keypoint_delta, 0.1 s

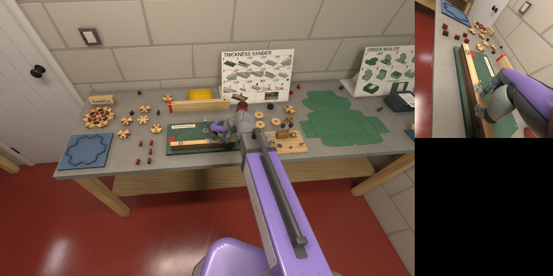R 43 738 550, 0 100 0, -78 0 63, 6, tips 15 27 122, 16 60 122, 7 37 86, -9 32 78, -18 32 70. Base. Camera 829, 0 80 60, 100 0 0

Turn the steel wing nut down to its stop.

R497500496497500501506500497t500500500i500497499r500500499l500500500 B500500500
